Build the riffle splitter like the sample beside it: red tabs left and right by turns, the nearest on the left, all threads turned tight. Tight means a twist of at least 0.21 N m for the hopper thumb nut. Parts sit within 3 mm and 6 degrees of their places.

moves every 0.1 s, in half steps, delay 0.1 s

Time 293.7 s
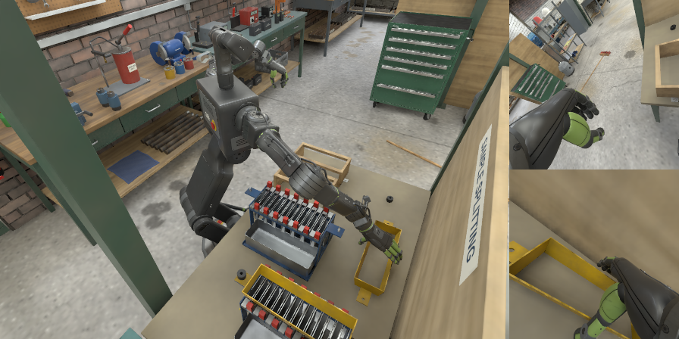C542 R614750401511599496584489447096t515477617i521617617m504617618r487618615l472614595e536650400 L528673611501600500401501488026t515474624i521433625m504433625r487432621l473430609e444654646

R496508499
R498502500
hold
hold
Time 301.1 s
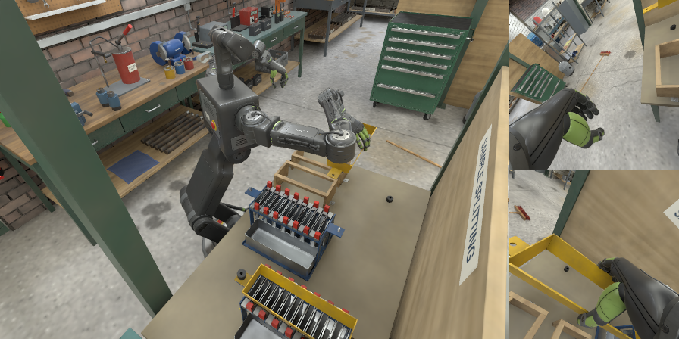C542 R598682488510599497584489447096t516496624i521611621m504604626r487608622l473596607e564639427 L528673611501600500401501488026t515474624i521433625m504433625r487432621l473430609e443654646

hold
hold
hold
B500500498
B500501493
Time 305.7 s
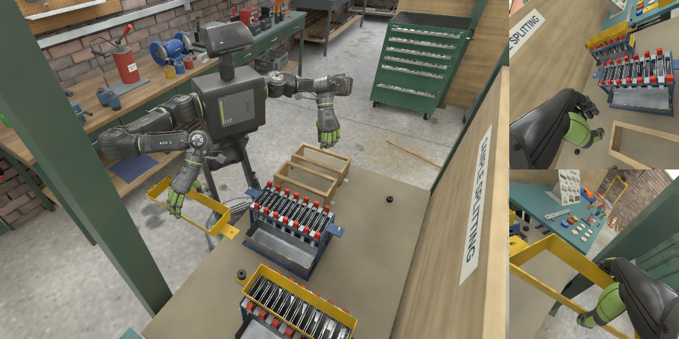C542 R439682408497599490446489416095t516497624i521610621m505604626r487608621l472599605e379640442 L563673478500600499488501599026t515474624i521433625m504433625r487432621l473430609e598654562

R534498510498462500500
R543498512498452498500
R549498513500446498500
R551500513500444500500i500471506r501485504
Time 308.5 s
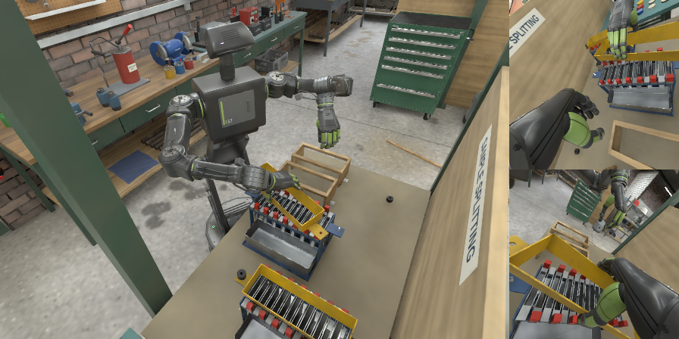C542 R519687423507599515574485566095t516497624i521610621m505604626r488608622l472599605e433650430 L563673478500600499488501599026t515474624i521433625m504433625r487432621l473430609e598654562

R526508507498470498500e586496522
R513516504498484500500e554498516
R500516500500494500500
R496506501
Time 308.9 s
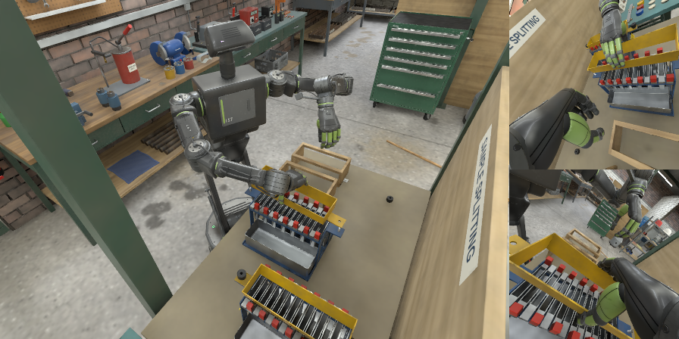C542 R526690425504599516555484582096t516496624i521612620m505605626r488609621l472599605e450649435 L563673478500600499488501599026t515474624i521433625m504433625r487432621l473430609e598654562

R496500501
R496500501498500500500
hold
R498496502500500500500
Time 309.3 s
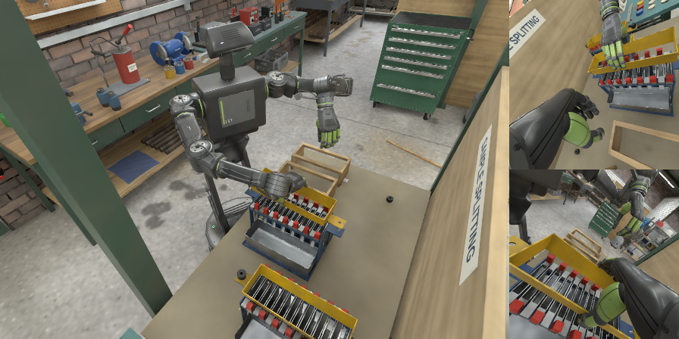C542 R526691425504599516555484582095t516497624i521610621m505604626r488608622l472599605e451650435 L563673478500600499488501599026t515474624i521433625m504433625r487432621l473430609e598654562

hold
hold
hold
hold
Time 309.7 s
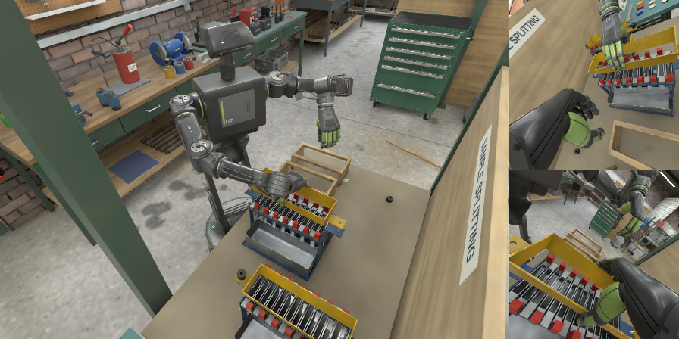C542 R526691425504599516555484582096t516496624i521611621m505605626r488609621l472599605e451650435 L563673478500600499488501599026t515474624i521433625m504433625r487432621l473430609e598654562

R494496501
R492496501
hold
hold
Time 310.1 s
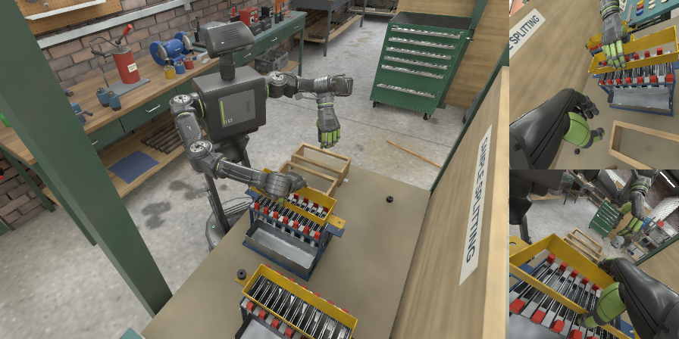C542 R525691425504599516555484582095t516497624i521610621m505604626r488608622l472599605e451650435 L563673478500600499488501599026t515474624i521433625m504433625r487432621l473430609e598654562

hold
R496512503497498494500
R496526503496496491500
R496528503497496493500
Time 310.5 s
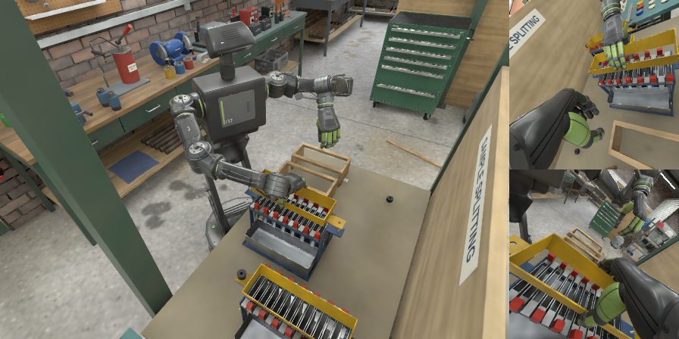C542 R525694425506599515554484583096t516496624i521611621m505605626r488609622l472599605e450651435 L563673478500600499488501599026t515474624i521433625m504433625r487432621l473430609e598654562

R496518503497498494500
R496510503497500496500
R496504501497500496500
hold
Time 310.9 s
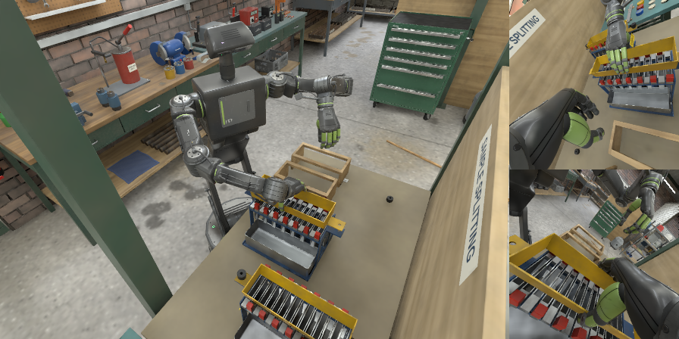C542 R525698425509599513552484584095t516497624i521610621m505604626r488608622l472599605e448655434 L563673478500600499488501599026t515474624i521433625m504433625r487432621l473430609e598654562

hold
hold
hold
hold
hold
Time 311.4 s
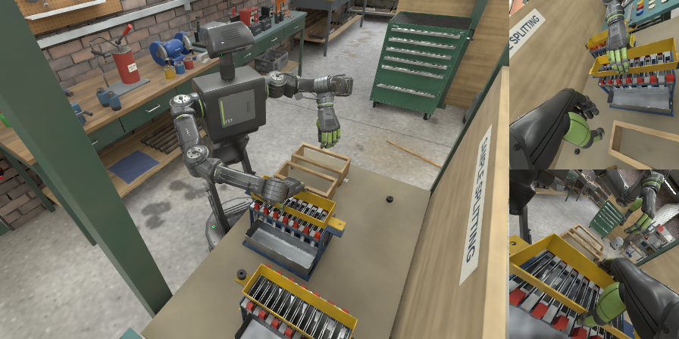C542 R525698425510599513552484584096t516496624i521611621m505605626r488609622l472599605e447655434 L563673478500600499488501599026t515474624i521433625m504433625r487432621l473430609e598654562

hold
R498498502
R500500502502500500500
R500502502
R498502502
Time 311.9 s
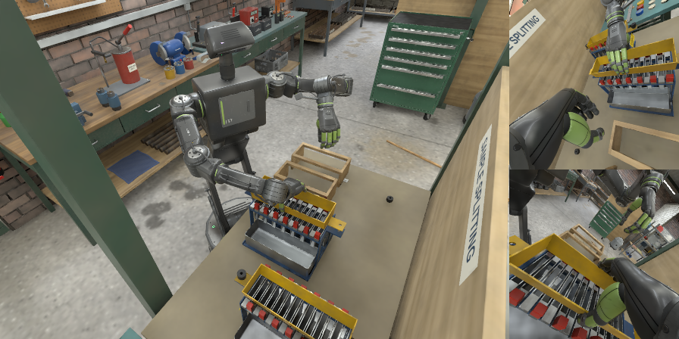C542 R526699425510599514552483584095t516497624i521610621m505604626r488608622l472599605e448655434 L563673478500600499488501599026t515474624i521433625m504433625r487432621l473430609e598654562

R496504501498500498500
R494506501
R494506501
R496504503
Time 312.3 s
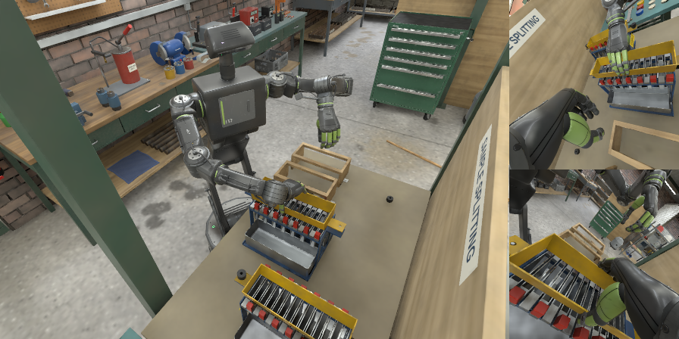C542 R526701425510599513552484584096t516496624i521611621m505605626r488609622l472599605e448656434 L563673478500600499488501599026t515474624i521433625m504433625r487432621l473430609e598654562

R498500502
hold
hold
hold
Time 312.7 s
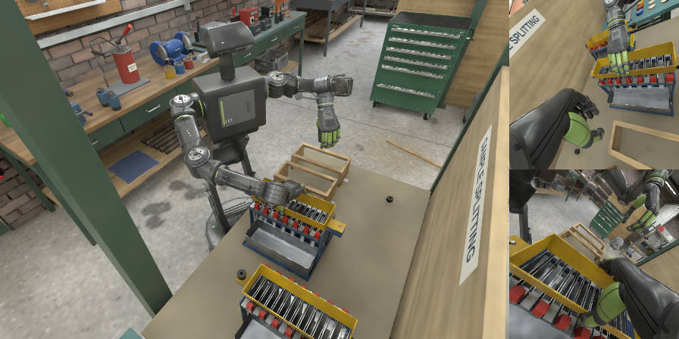C542 R526702425510599513552484584095t516497624i521610621m505604626r488608622l472599605e448657434 L563673478500600499488501599026t515474624i521433625m504433625r487432621l473430609e598654562

R496498501
R498498500500498498500
R498500500500498500500
R498502500
R496502501
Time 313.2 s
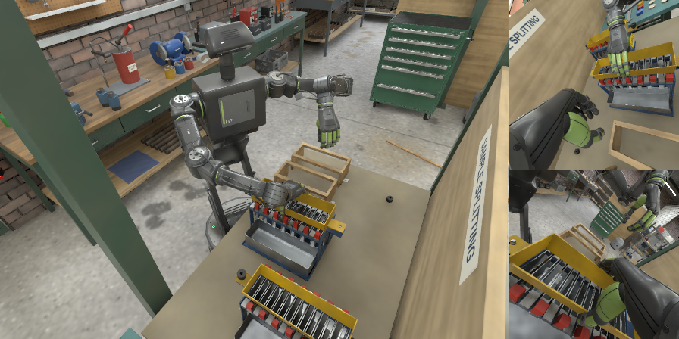C542 R526702425510599513551484585096t516496624i521611621m505604626r488609622l472599605e449657435 L563673478500600499488501599026t515474624i521433625m504433625r487432621l473430609e598654562

R496502501500502500500
R498504500502502502500
R498508500503500504500
R498508502
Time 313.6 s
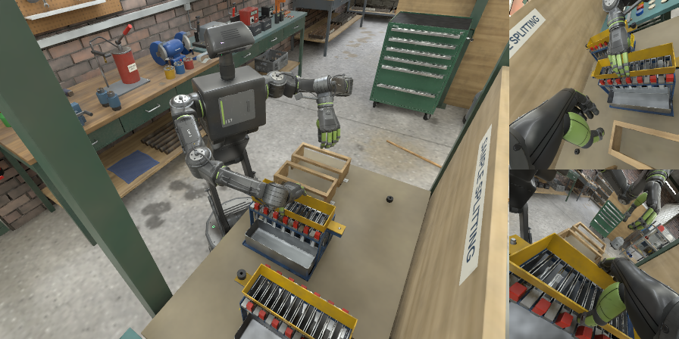C542 R526704425509599514552484584095t516498624i521611621m505604626r488608622l472599605e450658435 L563673478500600499488501599026t515474624i521433625m504433625r487432621l473430609e598654562

R498506502500498502500
hold
R496500501500500500500
hold
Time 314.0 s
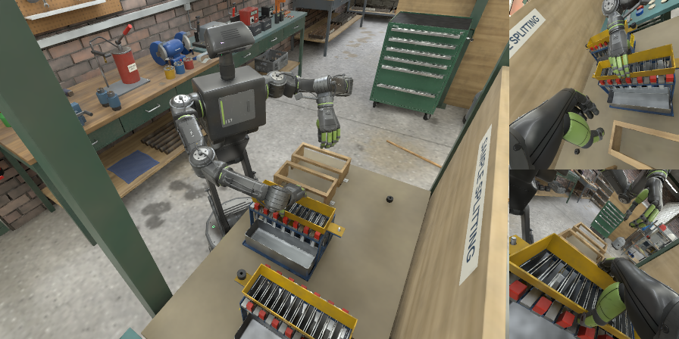C542 R526705425507599515551484584096t517497624i521611621m505604626r488608622l472599605e452658436 L563673478500600499488501599026t515474624i521433625m504433625r487432621l473430609e598654562

hold
hold
R498500502t495526501i500478506m501481501r501489503
Rt498508501i500493503m500493501r500496501l500501500
Rt500498500i500502499m500502499r500502499
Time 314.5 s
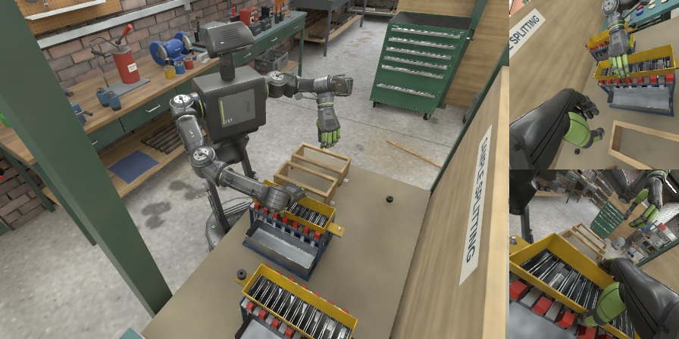C542 R526705425507599515551483584095t517497624i521611621m505605626r488609622l472599605e452658436 L563673478500600499488501599026t515474624i521433625m504433625r487432621l473430609e598654562

Rt500497500i500504497m500504498r500504498l500502499
Rt500497500i500505496m500505497r500505497l500504498
Rt499482494i500513489m500513491r500509494l500514490
Rt496480491i500513490m499514491r500508494
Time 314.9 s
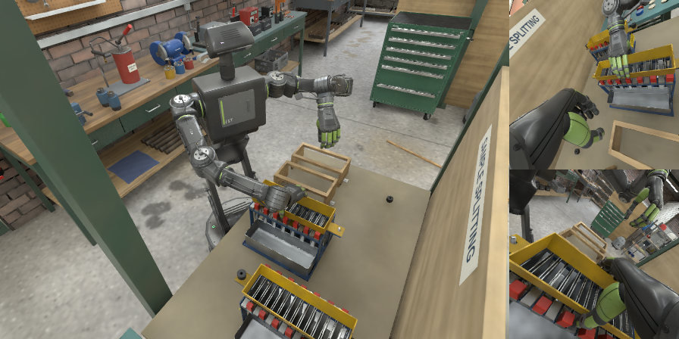C542 R526706425507599515551484584096t517492623i521615618m505609624r488613620l472601604e452658436 L563673478500600499488501599026t515474624i521433625m504433625r487432621l473430609e598654562

Rt498484492i500506496m499507496r500503497
Rt499496496i500497503m499499501r500499500l499504497
Rt501502501i500492507m500496503l499504497
Rt502503502i500491507l499503498
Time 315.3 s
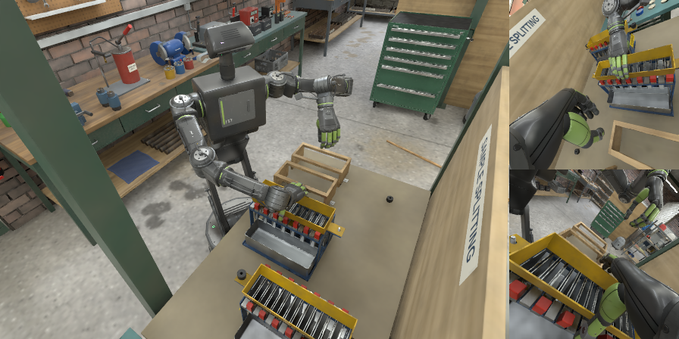C542 R526706425507599515551484584096t515474615i521625611m504619618r488618615l473611597e452658436 L563673478500600499488501599026t515474624i521433625m504433625r487432621l473430609e598654562

Rt501503502
Rr500499500
Rt499501500
Lt500504501i501494502m500498501r500501500
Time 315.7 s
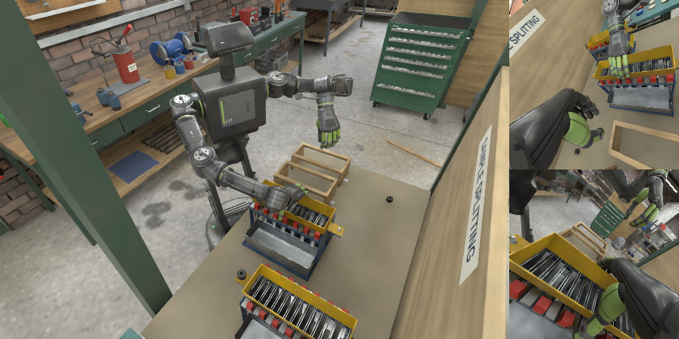C542 R526706425507599515551484584096t517478618i521616618m504617619r488617615l472614595e452658436 L563673478500600499488501599026t515474624i521433625m504433625r487432621l473430609e598654562

Lt500516502i501482503m500488502r501512493l501506499
Rt499500500 Lt500529501i502471501m501474502r502525476l504520489
Lt500533498i502472498m502467500r502527455l507532468
Lt500525497i502478496m502473498r502515455l505525459
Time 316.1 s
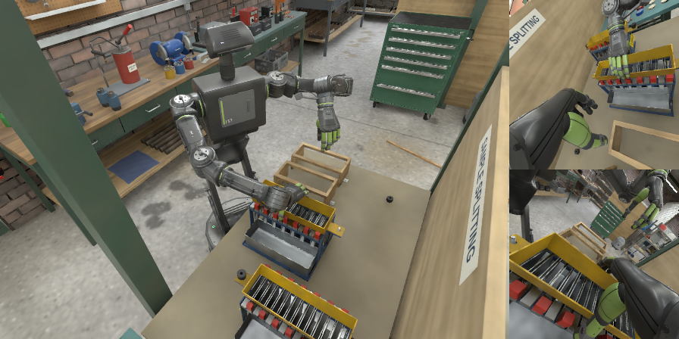C542 R526706425507599515551484584096t516478617i521616618m504617619r488617615l472614595e452658436 L563673478500600499488501599066t515494627i522410628m505415628r488451606l476444603e598654562

Lr501504472l502510464
Ll500501483
Lr500500498l500498493
R496494503 L500500500t500495501i500508501m500506500r500499496l500499497
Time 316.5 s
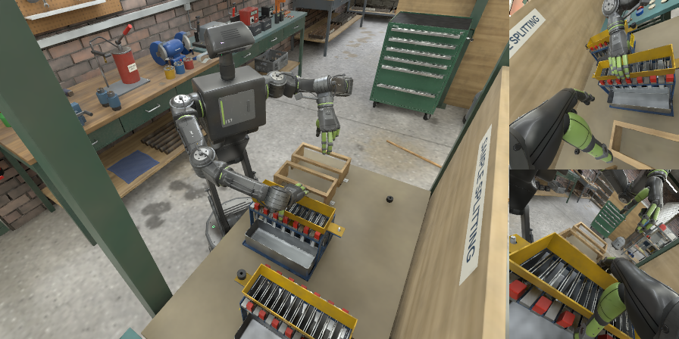C542 R526706425507599515551484584096t515478618i521616618m504617619r488617615l472614595e452658436 L563673478500600499488501599096t515512623i524394624m506394625r490461570l479462563e598654562

R496472503 L518514499500494500500t500484501i500512501m500512500l500499497
R494446501500502500500 L540530498500488500500t500484501i500514501m500512500
R484428501500510500500e468466484 L565546498500482500500t500487500i500512500m500512500
R470424502498520502500e440460475 L581556497500478498500t500488500i500512500m500512500
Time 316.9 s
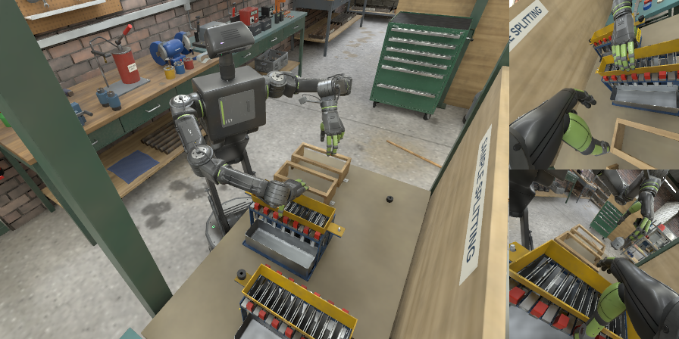C542 R526698425507599515553484583096t515478617i521616618m504617619r488617615l472614595e451656435 L570678477500600499482501598076t515497624i524407626m506406625r490460566l479461560e598655565

R447444502499536504500 L589564495500474498500t500493500i500511500m500512500
R431468503499548504500 L593568495500474500500t500493500i500504500m500510500
R425478502501554504500 L595568494500474498500t500496500i500505500m500505500
R425480504501554504500 L595568494500472498500t500496500m500503500
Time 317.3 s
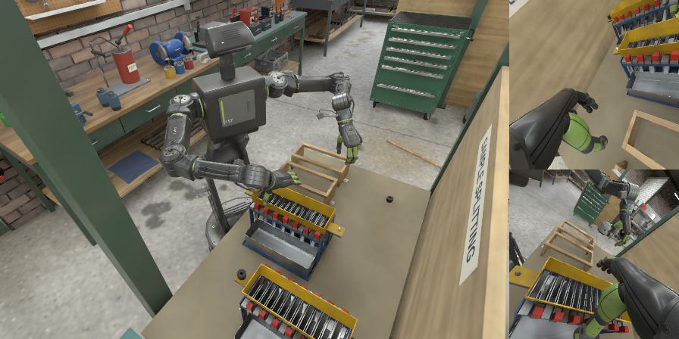C542 R514688425508599511575487564096t515478617i521616618m504617619r488617615l472614595e430650430 L590692476500600500464500593054t515488624i524418626m506419625r490460566l479461560e597656573

R428480506499554506500 L597570494500472498500t500499500i500502500
R428480507499554506500e397472515 L597570494498474498500t500493499i500504499m500505499r500500499l500500499
R428480506499554506500e402470523 L597570494498472498500t500498500i500502500m500502500r499500500l501500500
R428480506501554504500e412470529 L597568494500472498500t500499500i500501500m500499500r500500501
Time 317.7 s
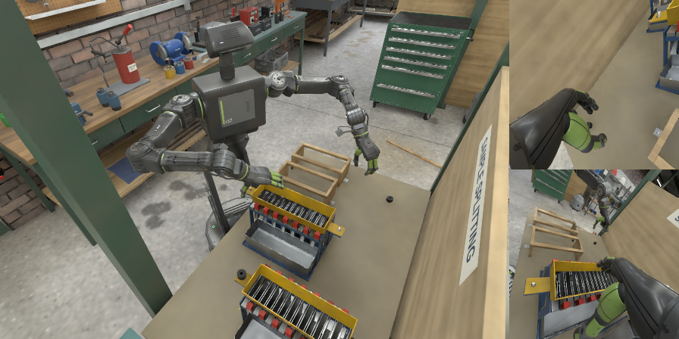C542 R499683425507600506596491528096t515478617i521616618m504617619r488617615l472614595e404646431 L612708475500600499446501584045t515483624i524423625m506423625r490460565l479461559e596659573

R428480506501554504500 L596568492500474498500t500502500i500498500m500498500r500500501
R427482504499554506500 L594570492500474500500t500502500i500499500
R429478503499554506500 L596566492498472498500i500499500e496532448
R427480504501554506500 L594568492500472498500
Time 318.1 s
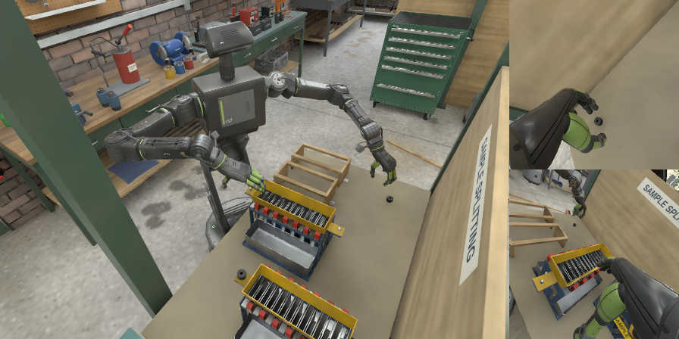C542 R483679425506600502599495487096t515478617i521616618m504617619r488617615l472614595e384640439 L634724473499600500430500571048t515484624i524422625m506422625r490460566l479461560e596666566

R429480503499554506500 L582562493500476498500
R429482503499552506500 L560558493498482498500
R435482502499548506500 L533548494498490498500
R445484502501542504500 L509538496
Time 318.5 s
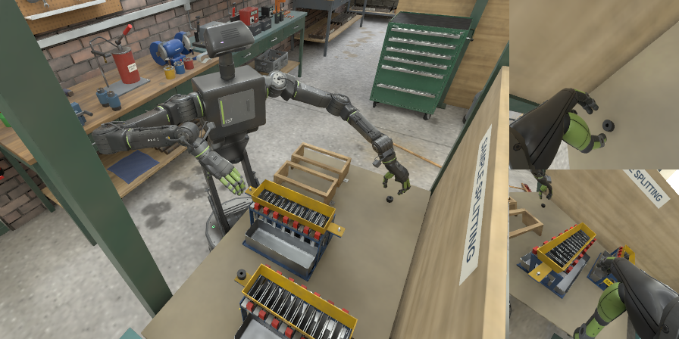C542 R468676426502600500586498449096t515478617i521616618m504617619r488617615l472614595e372638447 L650738472500600499419500559048t515485624i524422625m506422625r490460566l479461560e594673554

R460488504500530502500 L498524498
R472490501500520502500 L496512499
R482494501501512504500 L498504500
R490496502500506502500
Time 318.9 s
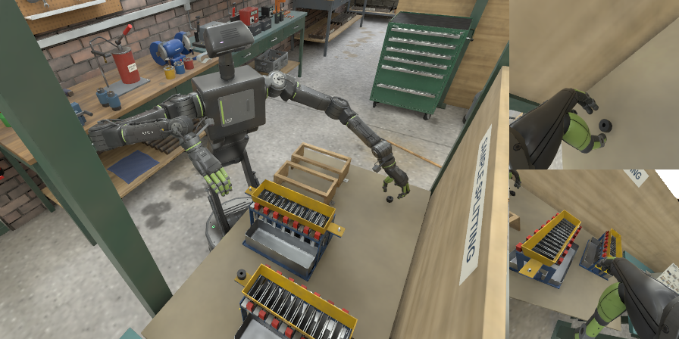C542 R460673426501600500573500432096t515478617i521616618m504617619r488617615l472614595e366638452 L651743472500600499419501559048t515485624i524422625m506422625r490460566l479461560e593676551

hold
hold
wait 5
R500500502
hold
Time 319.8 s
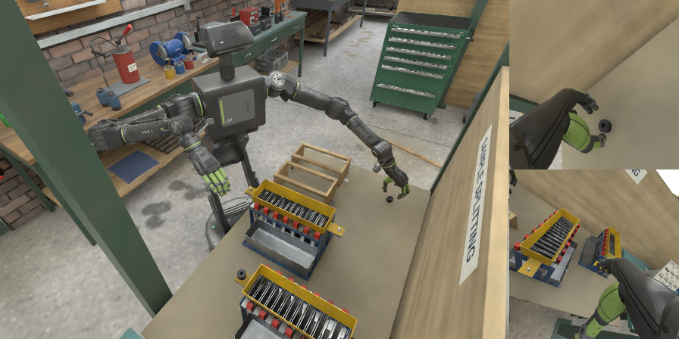C542 R459673426500600500572500431096t515478617i521616618m504617619r488617615l472614595e366638452 L651744472500600499419501559048t515485624i524422625m506422625r490460566l479461560e593676550

hold
hold
L499518504
L499536506
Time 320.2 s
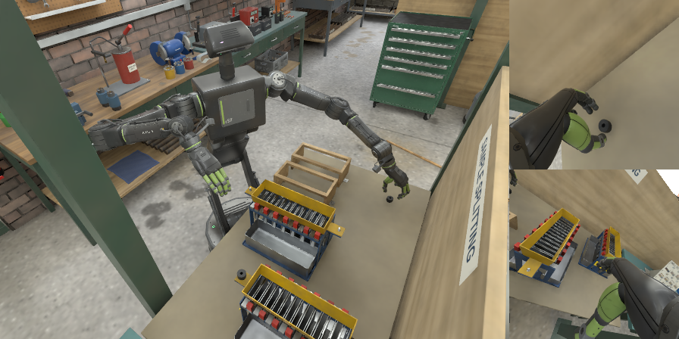C542 R460673426500600500572500431096t515478617i521616618m504617619r488617615l472614595e367638452 L651744472500600499419501559048t515485624i524422625m506422625r490460566l479461560e593676550

L499540504
R498498500 L500532502
L498520500
L498510500
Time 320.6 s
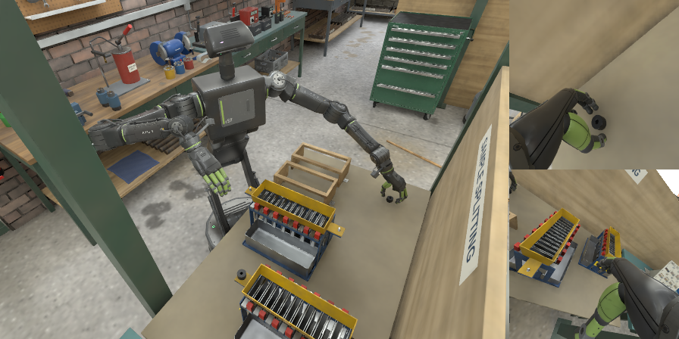C542 R460673426500600500572500431096t515478617i521616618m504617619r488617615l472614595e366638452 L651753472500600499419501559048t515485624i524422625m506422625r490460566l479461560e591680548

L498502502
hold
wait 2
Lt500495500i500505500m500504500
hold
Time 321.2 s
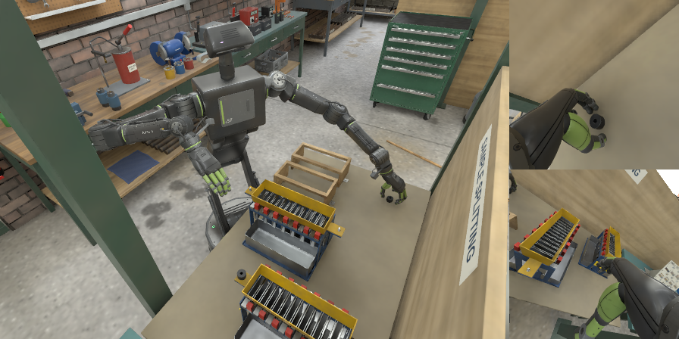C542 R460673426500600500572500431096t515478617i521616618m504617619r488617615l472614595e366638452 L651754472500600499419501559048t515485624i524422625m506422625r490460566l479461560e590681547

Li500505500m500504500
Lt500496500i500505500m500504500
Lt500497500i500505500m500504500
Lt500497500i500505500m500504500
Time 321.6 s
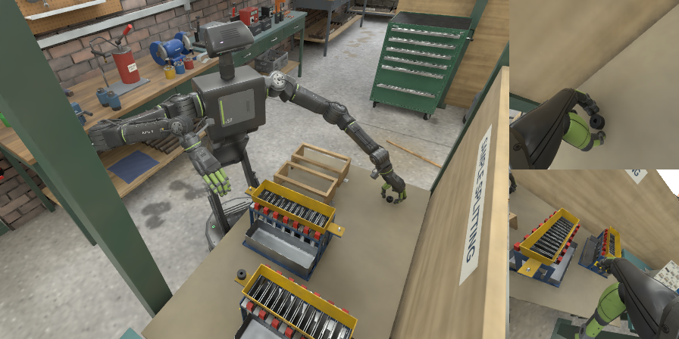C542 R460673426500600500572500431096t515478617i521616618m504617619r488617615l472614595e366638452 L651754472500600499419501559038t515480624i524427625m506426625r490460566l479461560e590681547

Lt500497500i500505500m500504500
Lt500496500i500505500m500504500
Li500505500m500504500
Lt500496500i500505500m500504500
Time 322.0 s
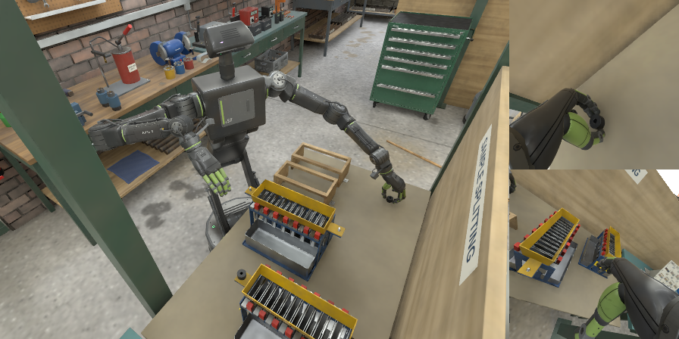C542 R460673426500600500572500431096t515478617i521616618m504617619r488617615l472614595e366638452 L651754472500600499419501559029t515476624i524434625m506432625r490460566l479461560e590681547

Lt500496500i500505500m500504500
Lt500501500i500500499m500504500
Li500499499m500504500
Lm500505500
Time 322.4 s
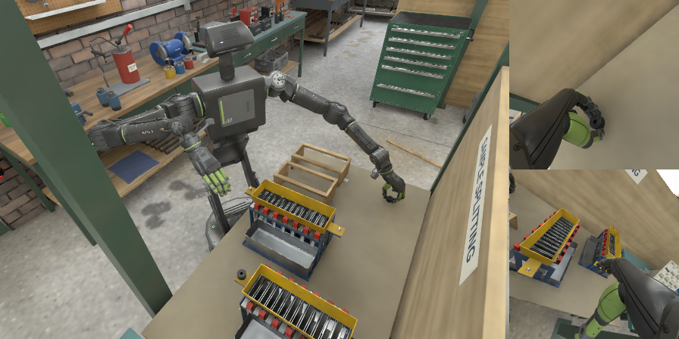C542 R460673426500600500572500431096t515478617i521616618m504617619r488617615l472614595e366638452 L651753472500600499419501559023t515475625i524437626m506436625r490460566l479461560e590681547

Lt501493499i499503500m500500499
Lt501486497i499507499m500502498r500500497l500500498
Lt501484497i499507499m500502498l500500497
Lt500487497i499507498m500505498r500500497
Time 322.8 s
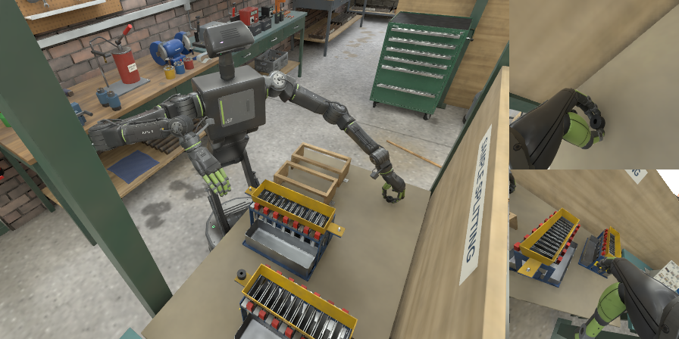C542 R460673426500600500572500431096t515478617i521616618m504617619r488617615l472614595e366638452 L651754472500600499419501559022t515474624i524437625m506437625r490460566l479461559e590681547

Lr500500497l501500497
Lt501489497r500500497
Ll501500498
Lr500500497l500500498
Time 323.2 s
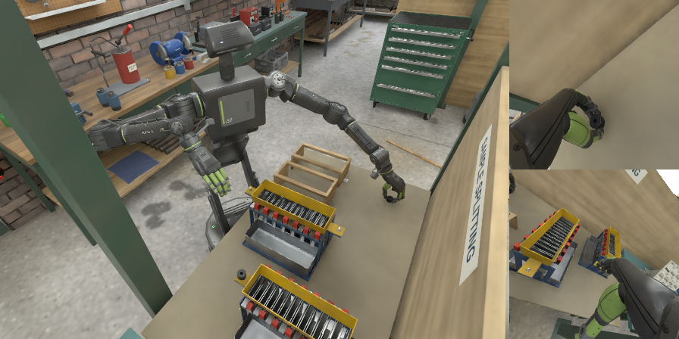C542 R460673426500600500572500431096t515478617i521616618m504617619r488617615l472614595e366638452 L651754472500600499419501559021t514473624i524437625m506437625r490460561l479461555e590681547

hold
L498482500r500499497l500500498
L498456500
L498426502l500499498
L496402503e522456528
